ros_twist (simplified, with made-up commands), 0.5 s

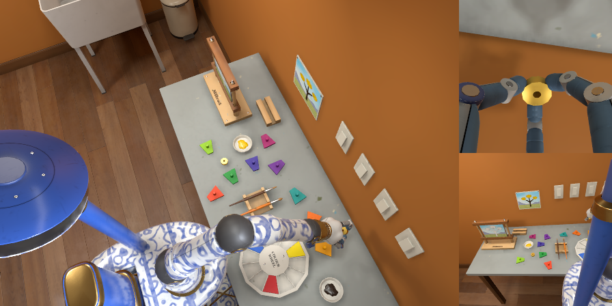R 655 -80 943, 62 -6 -78, 34 92 19, 24, tips 0 -19 145, 19 10 146, -17 9 145. Base. Camera 258 -253 2285, 9 42 -90, 93 -36 -8

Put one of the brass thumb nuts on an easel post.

twist: {linear: {x: 0.000, y: 0.000, z: 0.000}, angular: {x: 0.00, y: 0.00, z: 0.00}}
gripper: {position: 0.009}
thumb: {thumb_x: 0.000, thumb_y: 0.000, thumb_z: 0.000}
index: {index_x: 0.000, index_y: 0.000, index_z: 0.000}
middle: {middle_x: 0.000, middle_y: 0.000, middle_z: 0.000}
cmd_vel: {linear: {x: -0.004, y: 0.214}, angular: {z: 0.003}}
